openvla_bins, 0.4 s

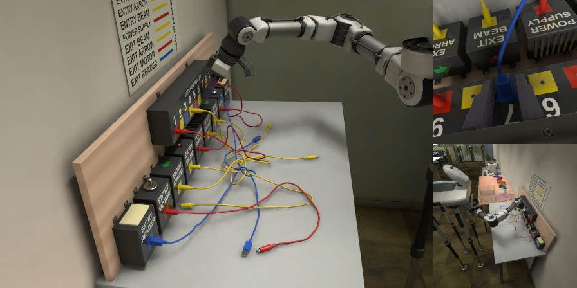R -27 -168 1259, -46 72 52, -22 47 -85, 28. Base. Camera 643, -8 -88 -47

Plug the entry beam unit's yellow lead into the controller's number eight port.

143 118 119 128 128 128 64 128 128 128
